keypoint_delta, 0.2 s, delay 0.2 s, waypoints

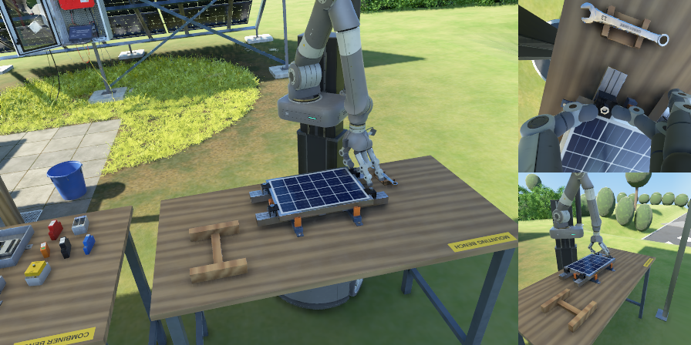R 323 784 1282, 0 100 0, 51 0 -86, 21, tips 0 -23 157, 30 111 168, 0 21 160, -30 112 167. Base. Camera 869, -4 51 86, 100 9 0

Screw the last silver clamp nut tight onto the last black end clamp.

R500501500488500496514501506t500500500i500514489m500501500r500513490 B500500500
